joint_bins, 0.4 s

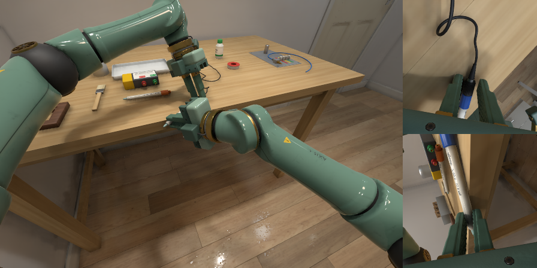R joints 97 -1 -74 89 -126 41 -98, 563 261 8, 14 93 -34, -2 -35 -94, 11. L joints 125 42 -86 67 149 -113 57, 695 257 20, -2 -39 -92, -13 -91 39, 23. Torso joints 47. Camera 296 39 274, 65 34 -68, 46 -89 0

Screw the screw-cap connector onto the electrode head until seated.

128 128 128 127 128 128 128 0 162 89 76 157 81 91 201 70 128
